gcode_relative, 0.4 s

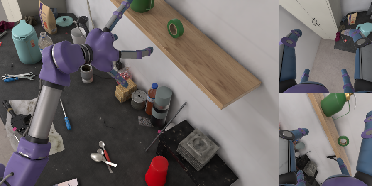R 624 -591 647, 94 -15 -31, -6 -95 29, 145, tips 0 -86 179, 146 0 157, 0 79 179, -146 0 158. L 318 555 712, 60 33 -73, 58 -81 10, 195, tips 0 110 179, 110 0 179, 0 -110 179, -110 0 179. Camera 68 -1024 1268, 52 35 -78, 63 -77 7

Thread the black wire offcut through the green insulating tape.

T1 G91 G1 X-0.1 Y26.8 Z-86.1 A-10.9 B14.0 C9.5 S116.3
T1 M100 (thumb) 0.0 10.0 -0.1
T1 M100 (middle) 0.0 -14.1 -0.1
T2 G91 G1 X0.2 Y0.0 Z0.0
